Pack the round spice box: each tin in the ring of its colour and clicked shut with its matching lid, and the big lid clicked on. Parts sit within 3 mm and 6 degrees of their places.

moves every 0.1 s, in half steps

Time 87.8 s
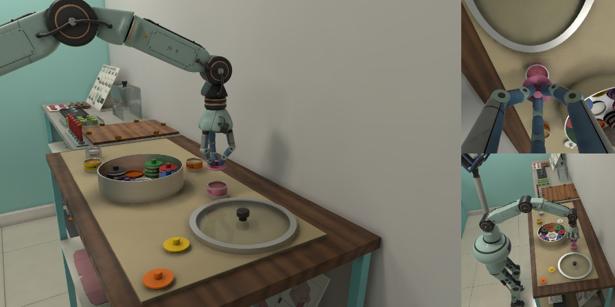C517 R491582491500600500403500523010t500486646i511506646m489506646e414491464

hold
hold
Rt501514493i486489491
hold
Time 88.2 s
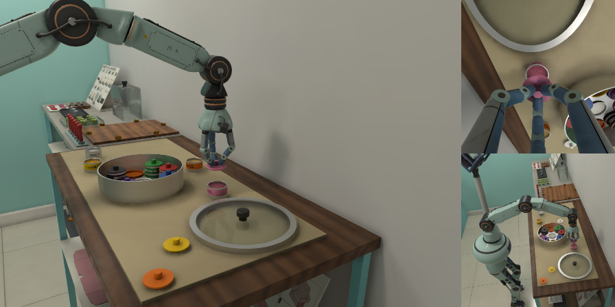C517 R491582492500600500403500523010t500486646i512506646m489506646e414491464

hold
hold
R502520497
R506538494
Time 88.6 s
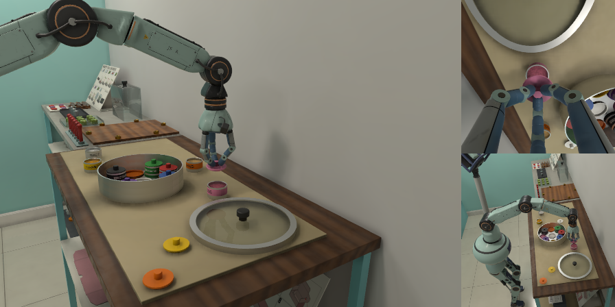C517 R491583491500600500403500523010t500486646i512506646m489506646e414492464

R506538494
R504528498
R501516498
hold
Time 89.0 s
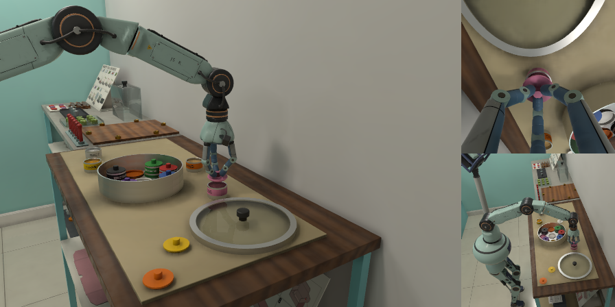C517 R492590491500600500403500523010t500486646i512506646m489506646e416495464

hold
hold
hold
R499510502
R497520501
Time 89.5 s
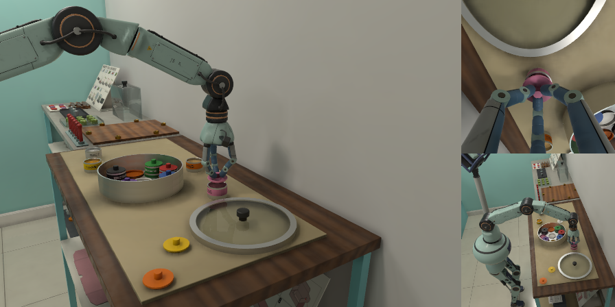C517 R492591491500600500403500523010t500486646i512506646m489506646e416495464

R499524502
R500520500
R500520500t501514493m512490492
R500520500
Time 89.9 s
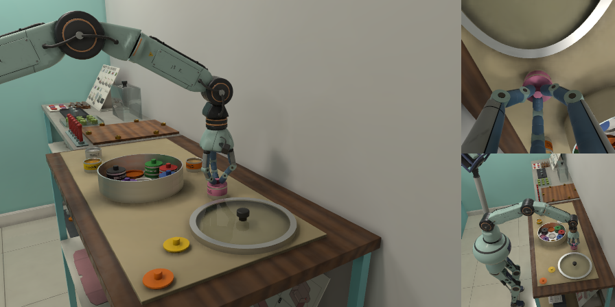C517 R492595491500600500403500523010t500486646i512506646m489506646e417498464

R500520500
R500526500
Rt500513493i483491490m516492490
R501524498
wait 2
